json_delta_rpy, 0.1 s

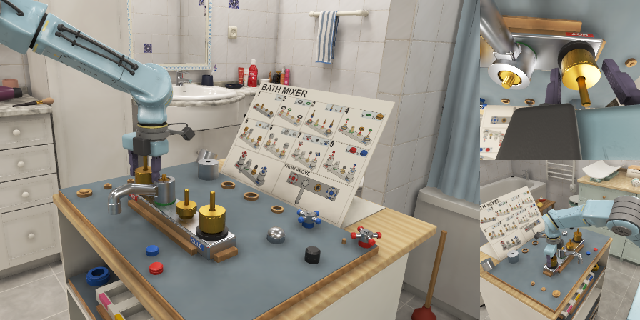R 574 159 885, 0 0 -100, -25 97 0, 58. Base. Camera 188 -541 1179, 64 70 -30, 75 -66 4

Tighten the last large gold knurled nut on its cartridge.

{"arm": {"position": {"x": 4.7, "y": 3.5, "z": 0.0}, "rotation": {"roll": 0.0, "pitch": 0.0, "yaw": 12.0}}}
